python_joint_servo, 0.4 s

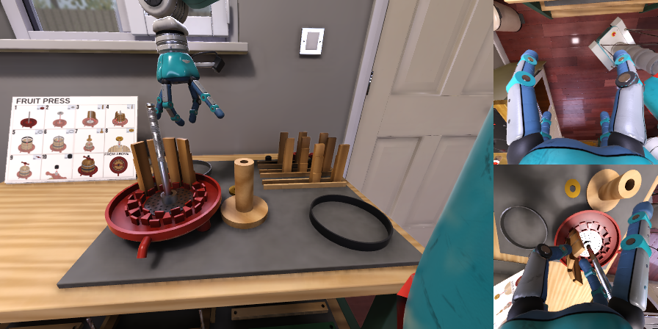R joints 106 54 -110 77 120 -76 -74, 531 -276 220, -10 -1 -100, -31 95 2, 21, tips 0 -17 123, 92 0 113, 0 17 123, -92 0 112. L joints 91 71 -51 103 -69 113 -32, 411 290 403, 0 0 -100, 0 -100 0, 126, tips 0 73 123, 73 0 123, 0 -73 123, -73 0 123. Torso joints 430. Base. Head -46 24. Camera 141 -66 297, 63 -66 -41, -72 -70 0
right.servo_j([1.842, 0.935, -1.912, 1.350, 2.099, -1.332, -1.285])
right.gripper.move(0.021)
right.move_thumb(0.000, -0.017, 0.123)
right.move_index(0.092, 0.000, 0.113)
right.move_middle(0.000, 0.017, 0.123)
right.move_ring(-0.092, 0.000, 0.112)
left.servo_j([1.595, 1.240, -0.893, 1.795, -1.201, 1.977, -0.551])
left.gripper.move(0.126)
left.move_thumb(0.000, 0.073, 0.123)
left.move_index(0.073, 0.000, 0.123)
left.move_middle(0.000, -0.073, 0.123)
left.move_ring(-0.073, 0.000, 0.123)
torso.move(0.430)
base.move(0.000, 0.000, 0.000)
head.move(-0.802, 0.419)

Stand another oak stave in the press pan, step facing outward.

right.servo_j([1.818, 1.195, -1.967, 1.512, 2.000, -1.303, -1.574])
right.move_index(0.096, 0.000, 0.109)
right.move_middle(0.000, 0.018, 0.123)
right.move_ring(-0.096, 0.000, 0.109)
left.servo_j([1.592, 1.240, -0.894, 1.796, -1.203, 1.975, -0.552])
